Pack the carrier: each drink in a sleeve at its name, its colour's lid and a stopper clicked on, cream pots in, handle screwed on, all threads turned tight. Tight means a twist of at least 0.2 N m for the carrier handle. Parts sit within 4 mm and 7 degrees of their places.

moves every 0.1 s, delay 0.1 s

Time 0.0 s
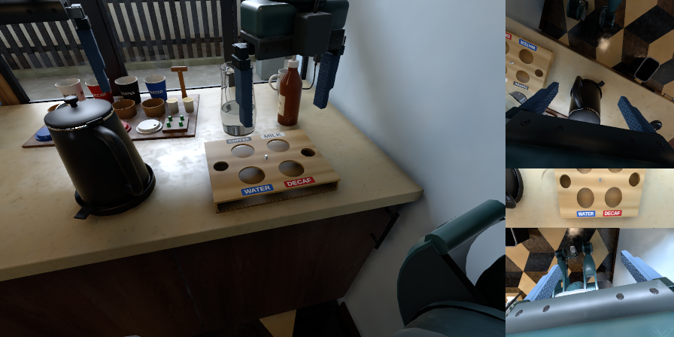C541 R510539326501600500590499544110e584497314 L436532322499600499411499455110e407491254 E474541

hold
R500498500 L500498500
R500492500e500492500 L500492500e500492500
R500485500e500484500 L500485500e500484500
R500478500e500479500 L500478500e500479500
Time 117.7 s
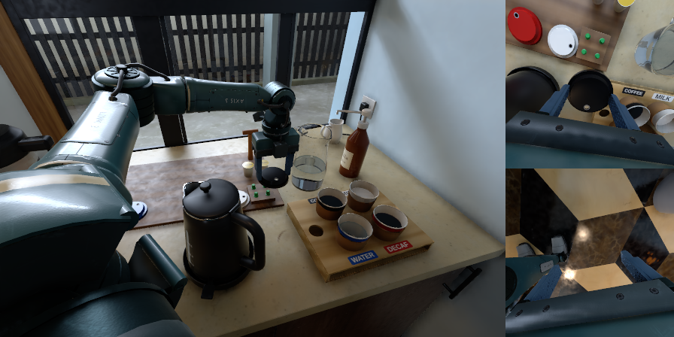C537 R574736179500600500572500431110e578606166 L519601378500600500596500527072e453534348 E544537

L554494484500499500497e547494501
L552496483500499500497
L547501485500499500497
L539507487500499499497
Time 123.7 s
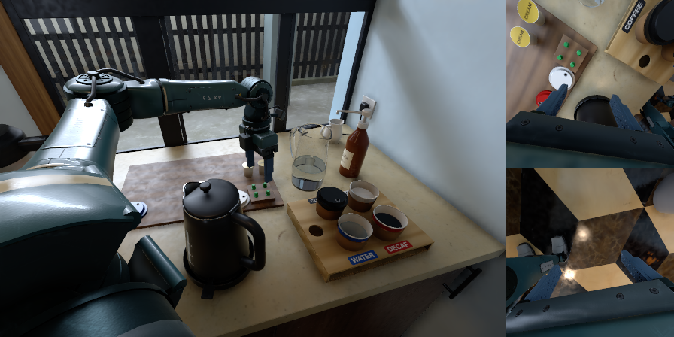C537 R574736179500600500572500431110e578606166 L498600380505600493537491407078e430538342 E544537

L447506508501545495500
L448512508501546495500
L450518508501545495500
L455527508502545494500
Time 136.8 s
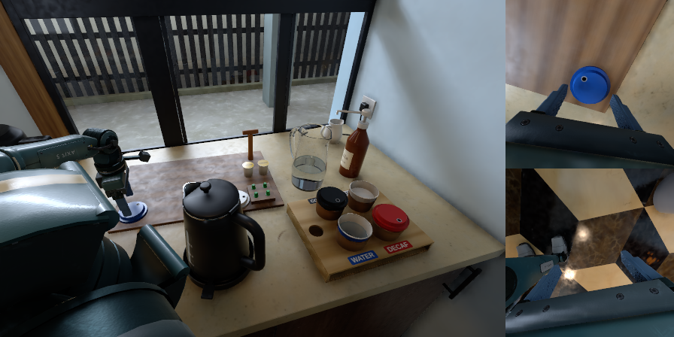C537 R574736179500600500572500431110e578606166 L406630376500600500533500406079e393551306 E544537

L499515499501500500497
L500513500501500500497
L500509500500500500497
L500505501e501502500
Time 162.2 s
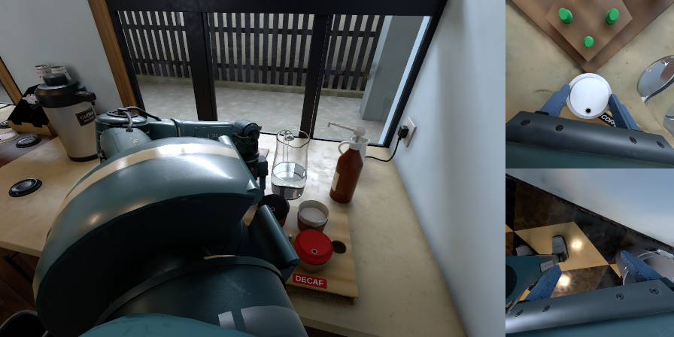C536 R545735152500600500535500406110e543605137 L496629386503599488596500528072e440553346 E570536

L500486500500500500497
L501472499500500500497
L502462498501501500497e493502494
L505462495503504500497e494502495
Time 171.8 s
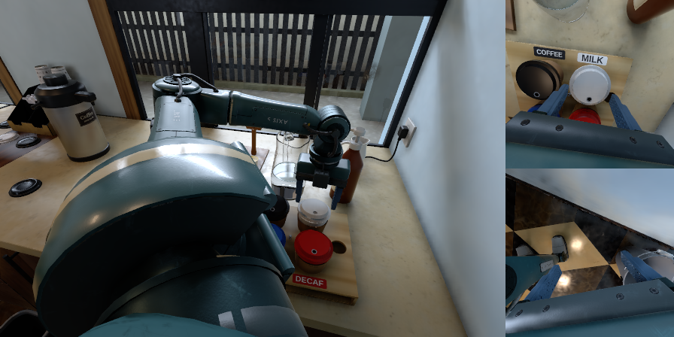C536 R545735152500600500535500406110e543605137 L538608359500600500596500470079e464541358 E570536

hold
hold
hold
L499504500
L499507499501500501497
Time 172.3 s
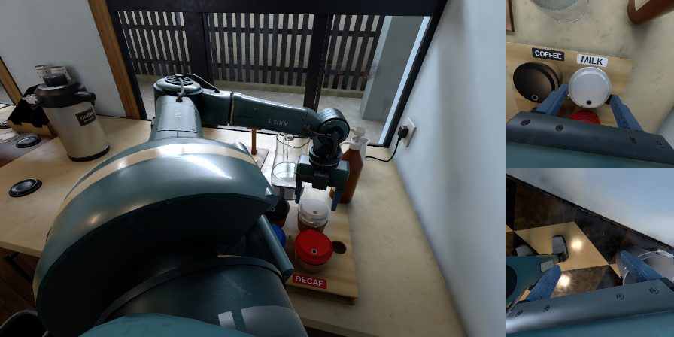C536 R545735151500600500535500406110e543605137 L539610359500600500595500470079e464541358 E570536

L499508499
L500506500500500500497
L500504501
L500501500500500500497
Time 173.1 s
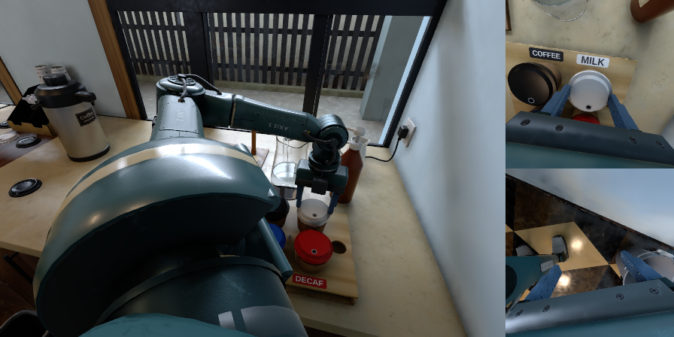C536 R545735152500600500535500406110e543605137 L538612359500600500595500470069e465541359 E570536

hold
L499500500500502500497
L499501499500504500497
L498501498500503500497
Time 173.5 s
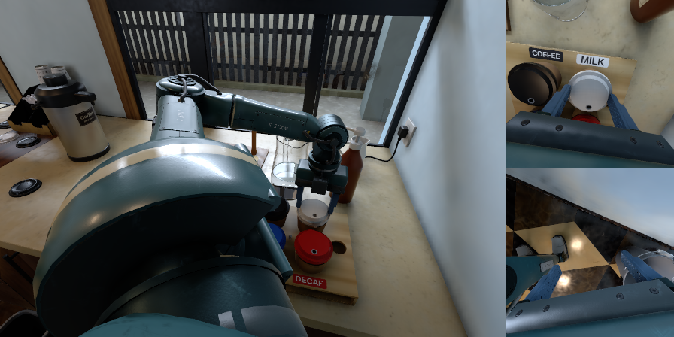C536 R545735152500600500535500406110e543605137 L538612359500600500595500468069e465541358 E570536

L498501498500501500497
L499502498500500500497
L499504499500500500497
L500506499500500500497
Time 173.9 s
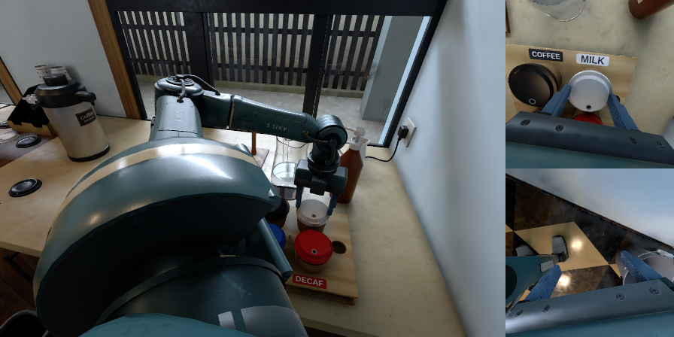C536 R545735152500600500535500406110e543605137 L538612358500600500594500467069e464541358 E570536

L499507499
L499509499499500500497
L499511499499500500500
L499512499
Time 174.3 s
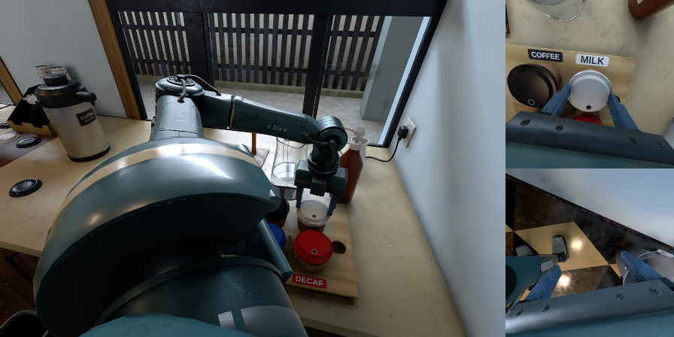C536 R545735152500600500535500406110e543606138 L539613359501600501594500467070e465541359 E570536

L498513498
hold
hold
L497510498
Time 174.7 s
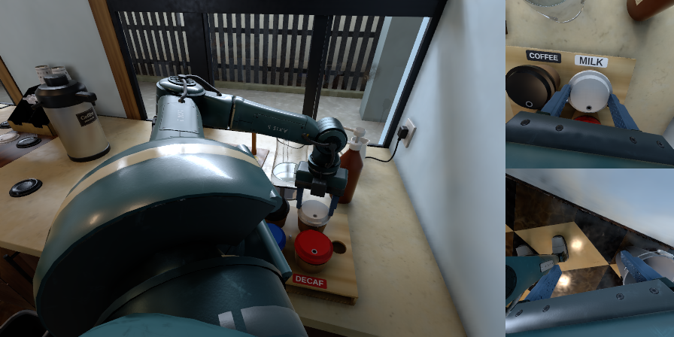C536 R545735152500600500535500406110e543606138 L539613359501600502594499467070e465542359 E570536

L497507499498500502512
L497505499
L499501500
L498500500500500500500
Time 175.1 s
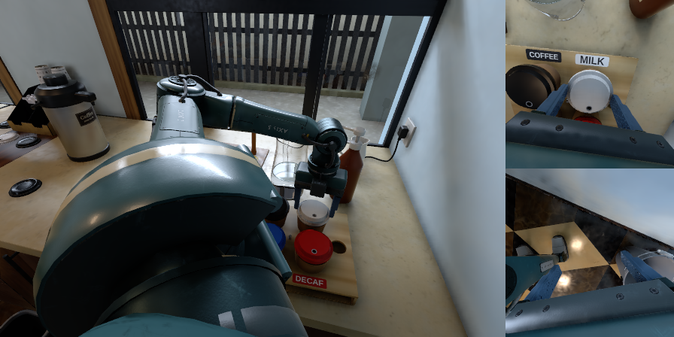C536 R545735152500600500535500406110e543605137 L538614358500600500594500467082e465541359 E570536

hold
L500500500
hold
hold
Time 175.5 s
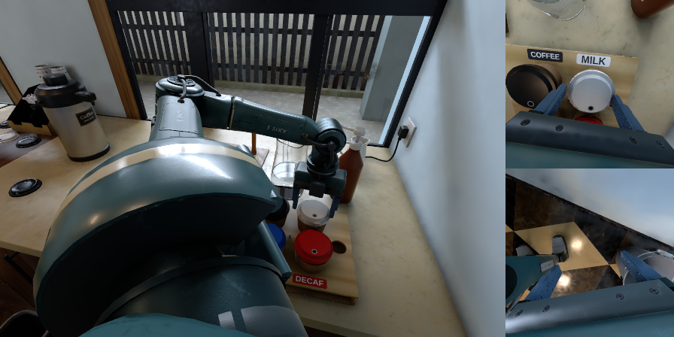C536 R545735151500600500535500406110e543605137 L538614358500600500594500467082e465542358 E570536

hold
L500493500
L499485501
L494481505500499500500
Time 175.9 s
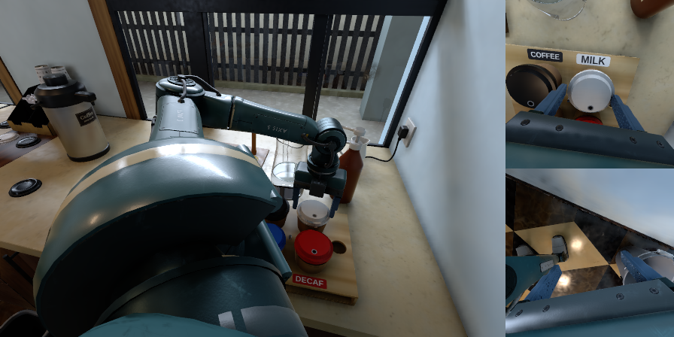C536 R545735151500600500535500406110e543605137 L538612358500600500594500467082e464541358 E570536

L486481512501497500460
L475486522503493499460
L466492531506488498460
L460499536507485498460e462512482
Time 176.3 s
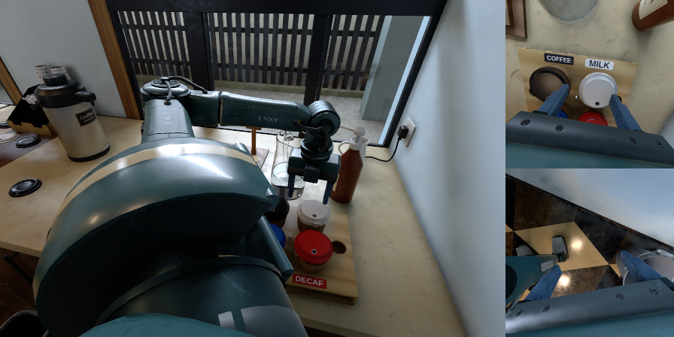C536 R545735151500600500535500406110e543605137 L528605367501600505597500476062e453543354 E570536

L459503537508484499463e466512482
L458506537508483500500e470511482
L458506537508483500500
L458507538509483500500
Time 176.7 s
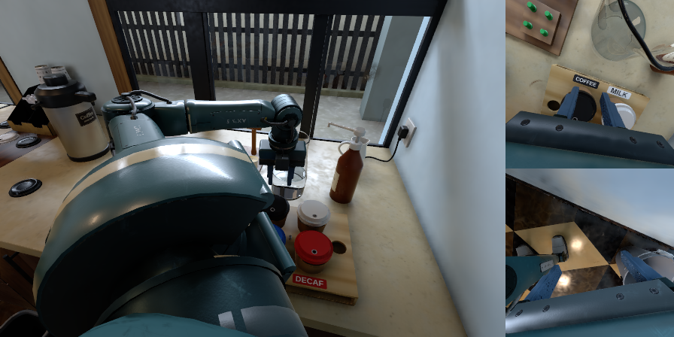C536 R545735152500600500535500406110e543605137 L510607382500599516600500501026e440548347 E570536

L458509537509483501500
L459513536508483502500e488504490
L461517535508484502500e491505492
L467522529507486502500
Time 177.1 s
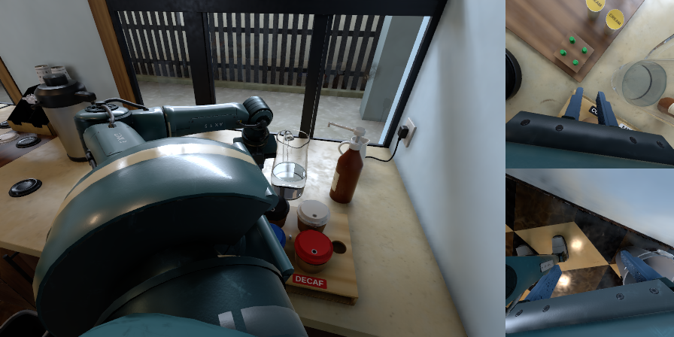C536 R545735151500600500535500406110e543605137 L493612398493596527597500525025e434549342 E570536

L473525522506488501500
L484523513504493501500
L493517506502497501500
L499510502
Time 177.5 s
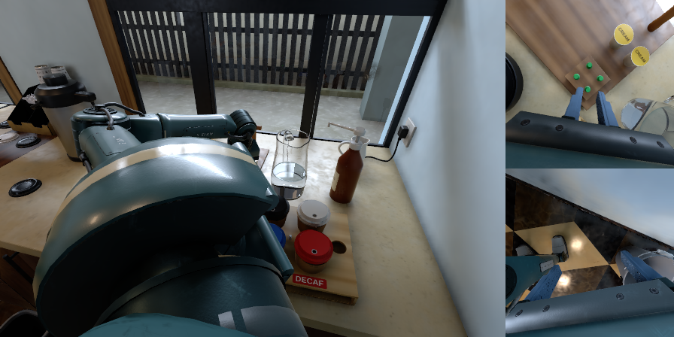C536 R545735151500600500535500406110e543605137 L485620404488594532593500536025e435549342 E570536

hold
hold
hold
hold
L501506500
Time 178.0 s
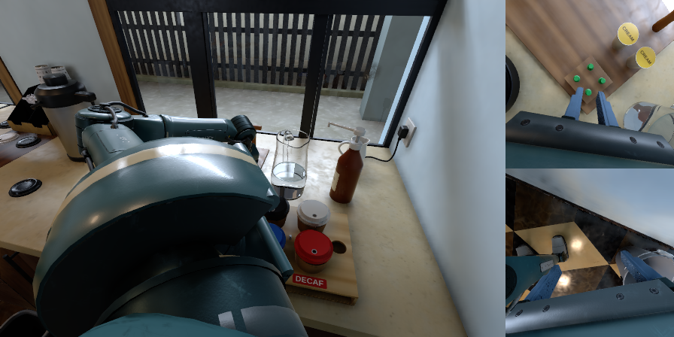C536 R545735151500600500535500406110e543605137 L485622404488594532593500536025e435549343 E570536

L501512500
L501517500
L500518500e503503502
L500515500
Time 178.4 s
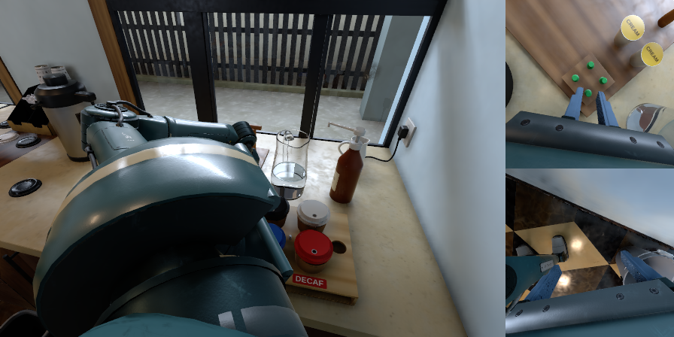C536 R545735152500600500535500406110e543605137 L485628404488594532593500536025e437549344 E570536

L500510500500500500482
L500506500
hold
hold
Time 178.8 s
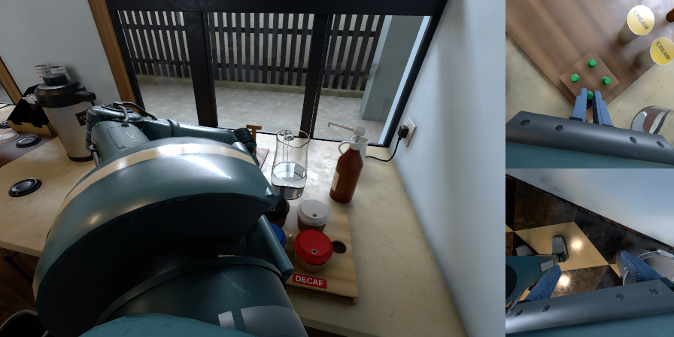C536 R545735151500600500535500406110e543605137 L485631405487594532593500536011e438549345 E570536

hold
L500494500
L501485499500500500496
L503474497500500500504
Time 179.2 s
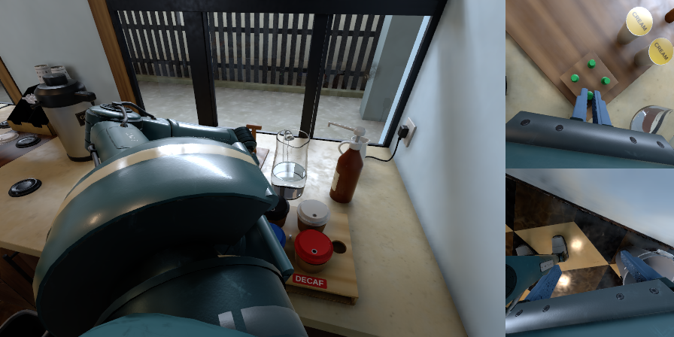C536 R545735151500600500535500406110e543605137 L486628404488594532593500536010e437549344 E570536

L507466492
L515463483e494501495
L524465474500500500500e498502498
L531470468e503499503
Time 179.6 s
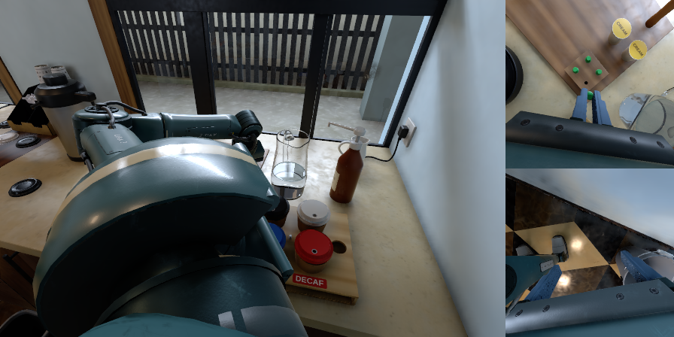C536 R545735151500600500535500406110e543605137 L492613398488594532593500536010e435549342 E570536

L534475464e509497508
L535480462e513497511
L536482461e518496514
L537484461e524494517
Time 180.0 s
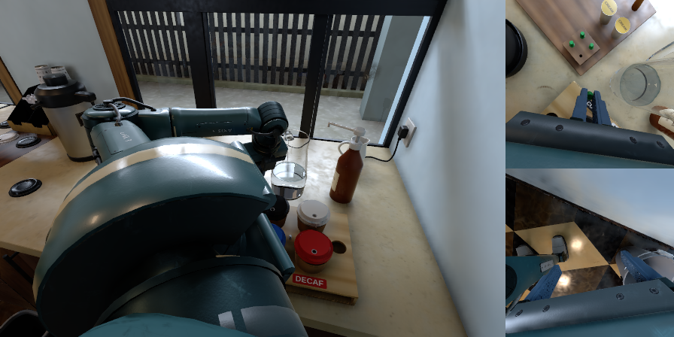C536 R545735151500600500535500406110e543605137 L506604382488594532593500536010e440548347 E570536

L537485461e529491519
L537486461e533490519
L537486460
L537487460
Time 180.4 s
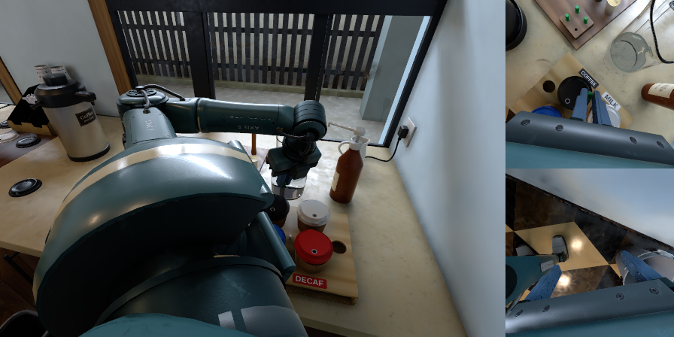C536 R545735151500600500535500406110e543605137 L524597363488594532593500536010e454544355 E570536

L536489460
L533494464
L528500470
L518506481
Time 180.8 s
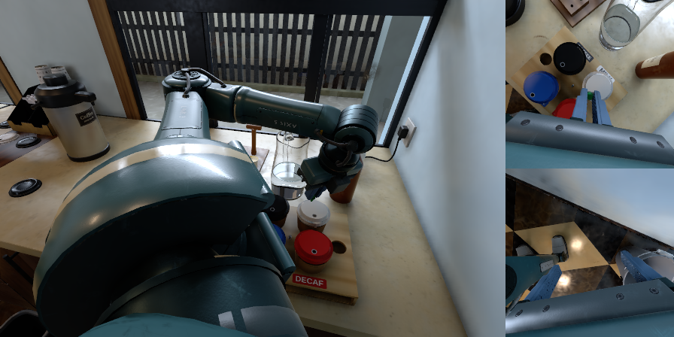C536 R545735152500600500535500406110e543605137 L536595350488594533593500536010e473538360 E570536

L509509490
L503507496
L501503499
hold
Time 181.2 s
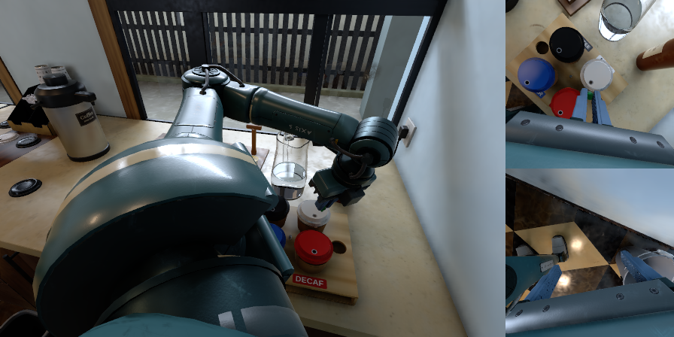C536 R545735152500600500535500406110e543605137 L539598347488594532593500536010e477538361 E570536

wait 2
L499502506
L497505511
L496509513
L497511511
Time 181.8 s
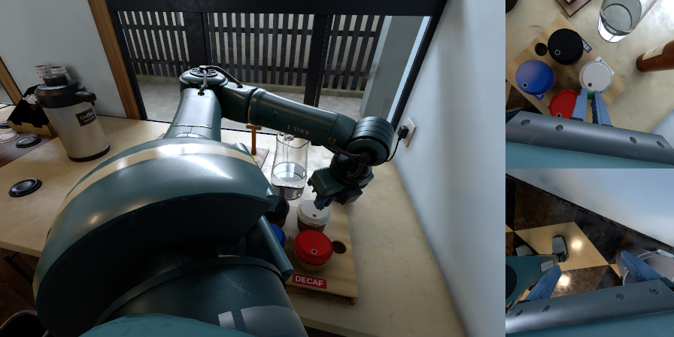C536 R545735151500600500535500406110e543605137 L538599350488594532593500536010e475539360 E570536

L499514508
L500516505
L500518502
L500517500
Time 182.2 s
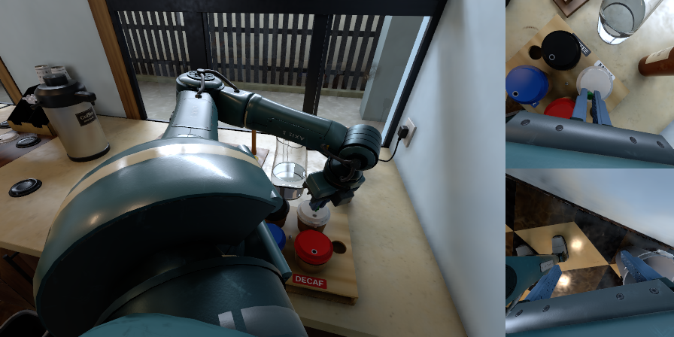C536 R545735151500600500535500406110e543605137 L537606353488594532593500536010e474540360 E570536

L500515500
L500513500
L500510500e503499500
L499511500e503499500
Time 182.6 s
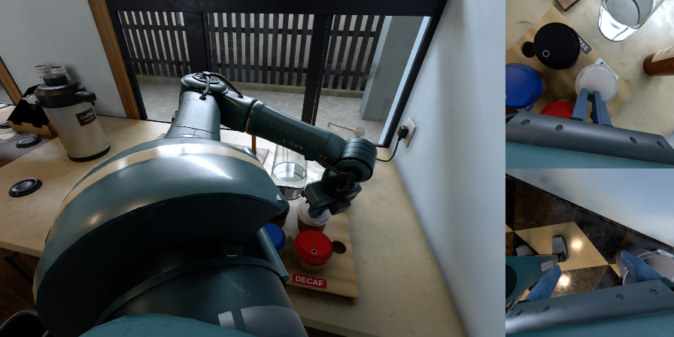C536 R545735152500600500535500406110e543605138 L538610354488594533593499536011e476540361 E570536

L499511501e502500500
hold
hold
L499506501
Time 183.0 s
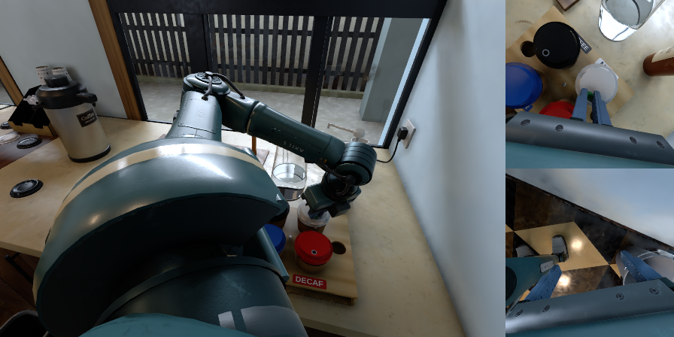C536 R545736152500600500535500406110e543606139 L538611354488594533593499536010e476541361 E570536

L499503501499500500514
L499501501
L500498501
hold
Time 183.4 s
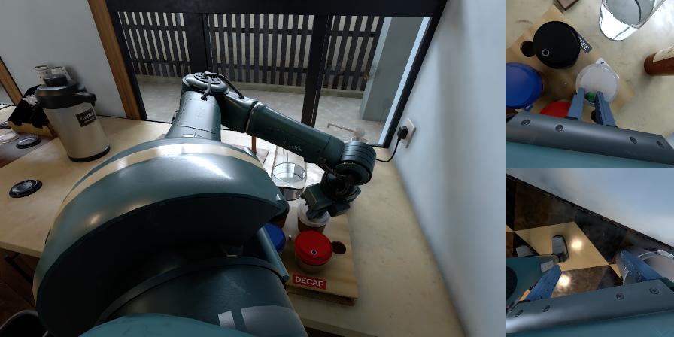C536 R545736152500600500535500406110e543606138 L537611353488594532593500536024e475541361 E570536

L500498500
hold
hold
L500492500
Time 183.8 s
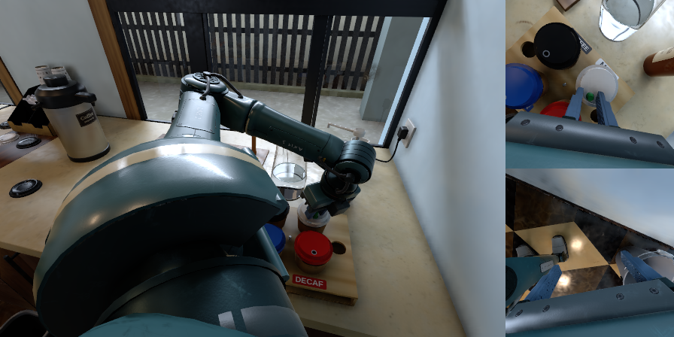C536 R545736151500600500535500406110e543606138 L537611353488594532593500536024e475541361 E570536

L500485501
L497480503
L491479507
L480485517500501501500
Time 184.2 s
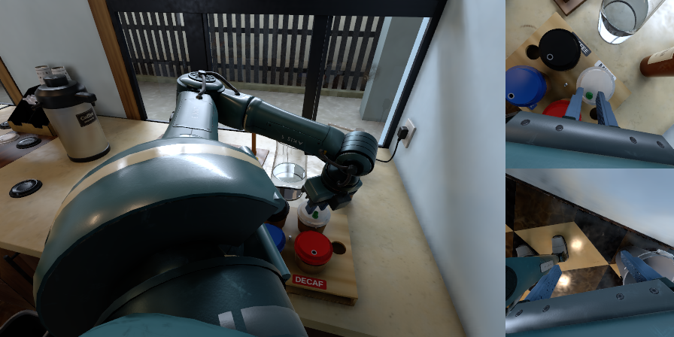C536 R545736151500600500535500406110e543606138 L536604354488594532593499536024e471540360 E570536

L470494527
L463502534500502500500e451513484
L459508536500503500500e450517480
L457511537500503500500e452517477
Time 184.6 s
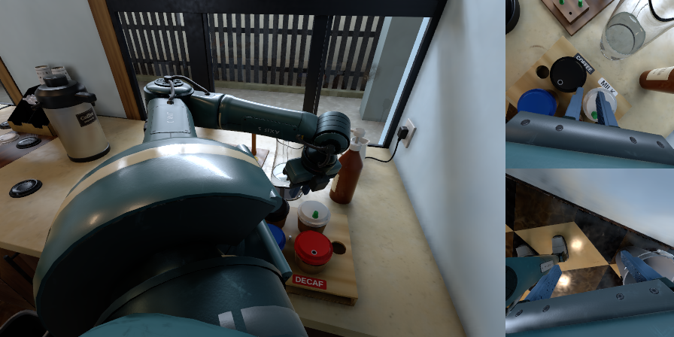C536 R545735152500600500535500406110e543605137 L521602368488594532594500533024e452544354 E570536

L458512538500503500500
L458513538
L458513538501502500500
L458512537501503500500e474506479
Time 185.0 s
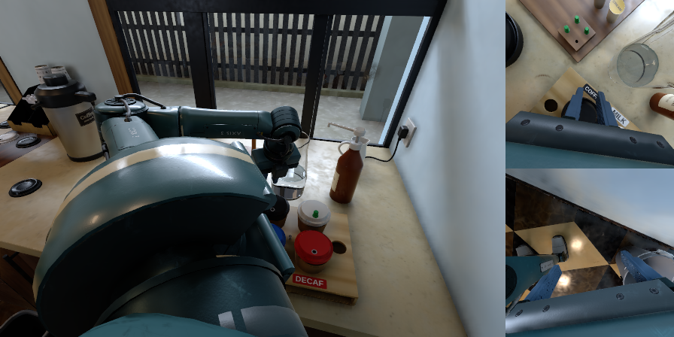C536 R545735151500600500535500406110e543605137 L503608384490594532595500530024e437548344 E570536

L458512537500503500500e480507482
L459514537500503500500e484504485
L459516536500503500500e489502489
L463518532e493501493
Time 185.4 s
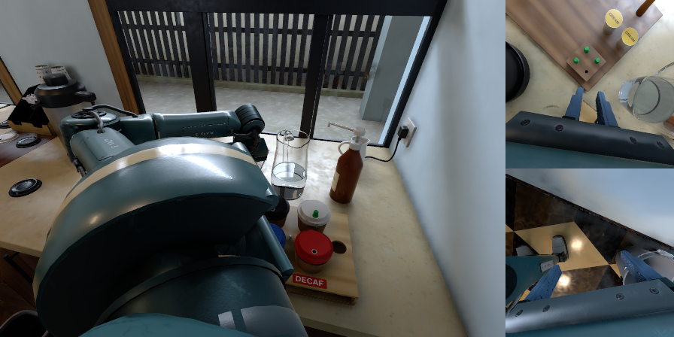C536 R545735151500600500535500406110e543605137 L487613397491594532596500526024e430550338 E570536

L471519526501502500500e497501497
L481518517e500501500
L490514509e501503500
L497508503
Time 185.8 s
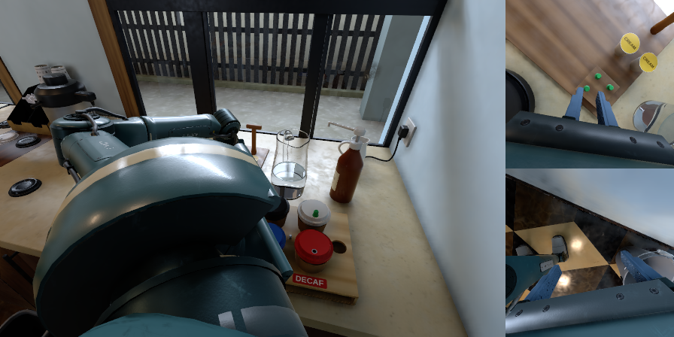C536 R545735151500600500535500406110e543605137 L476621407492594533597500524024e429551337 E570536

hold
L501501500
hold
L500500500
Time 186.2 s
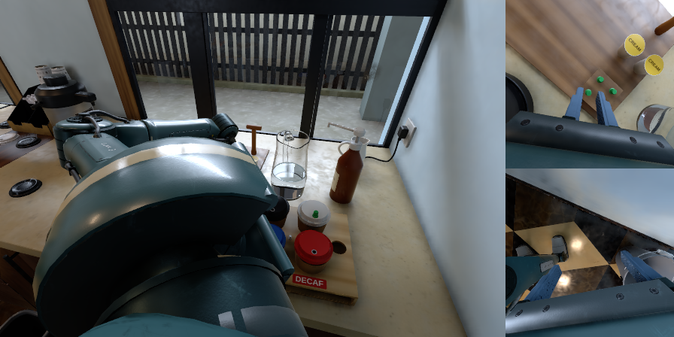C536 R545735152500600500535500406110e543606137 L476622407492594533597500524024e430551337 E570536

hold
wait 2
L500506499
L500512499
L500518499
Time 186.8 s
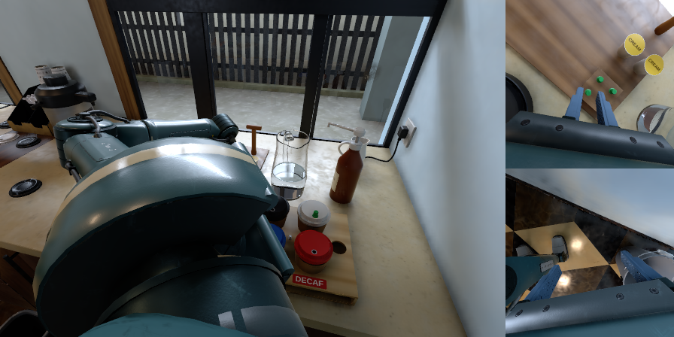C536 R545735152500600500535500406110e543606137 L476624407492594533597500524024e430551338 E570536

L501519500
L501516500
L500511500500500500483
L500506500
